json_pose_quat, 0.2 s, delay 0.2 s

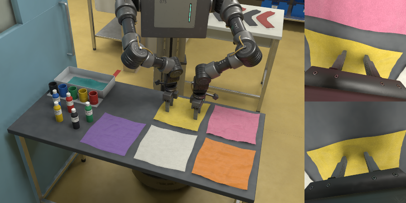R 311 -13 15, 0 0 -100, -93 37 0, 50. L 372 137 15, 0 0 -100, 93 -38 0, 50. Base. Camera 1744 -104 1142, -80 0 -61, -1 100 1
{"right": {"position": [0.311, -0.013, 0.015], "rotation": [0.001, 0.560, -0.828, 0.000], "gripper": 0.050}, "left": {"position": [0.372, 0.137, 0.015], "rotation": [0.000, -0.829, -0.559, 0.001], "gripper": 0.050}, "base": [0.000, 0.000, 0.000]}

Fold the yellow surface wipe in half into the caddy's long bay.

{"right": {"position": [0.311, -0.013, 0.010]}, "left": {"position": [0.371, 0.137, 0.009]}}
